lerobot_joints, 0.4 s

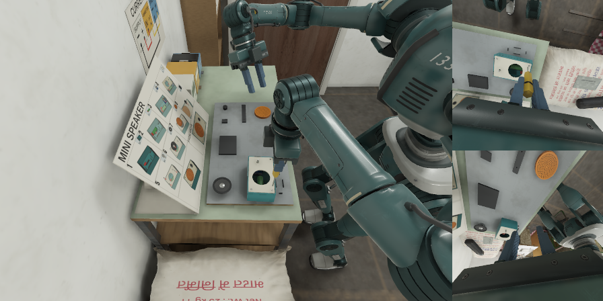R joints 76 37 -63 86 -73 102 102, 457 -133 1021, -31 39 -87, -77 -64 -1, 37. L joints 95 43 -88 112 -85 94 -113, 417 155 1010, 1 0 -100, 3 100 0, 16. Torso joints 400. Base. Camera 517 496 1489, 5 -62 -78, -100 -4 -3
{"right_j1.pos": 75.7, "right_j2.pos": 37.0, "right_j3.pos": -63.2, "right_j4.pos": 86.1, "right_j5.pos": -72.9, "right_j6.pos": 101.9, "right_j7.pos": 102.4, "right_grip.pos": 33, "left_j1.pos": 95.1, "left_j2.pos": 43.3, "left_j3.pos": -87.9, "left_j4.pos": 111.7, "left_j5.pos": -84.7, "left_j6.pos": 93.5, "left_j7.pos": -113.4, "left_grip.pos": 14, "t1.pos": 399.6, "forward.pos": 0.0, "left.pos": 0.0, "turn_left.pos": 0.0}

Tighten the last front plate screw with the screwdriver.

{"right_j1.pos": 75.6, "right_j2.pos": 37.1, "right_j3.pos": -63.3, "right_j4.pos": 86.1, "right_j5.pos": -72.9, "right_j6.pos": 101.8, "right_j7.pos": 102.3, "right_grip.pos": 33, "left_j1.pos": 96.9, "left_j2.pos": 40.3, "left_j3.pos": -88.7, "left_j4.pos": 110.5, "left_j5.pos": -82.8, "left_j6.pos": 93.0, "left_j7.pos": -67.3, "left_grip.pos": 0, "t1.pos": 400.3, "forward.pos": -0.2, "left.pos": 0.0, "turn_left.pos": 0.0}
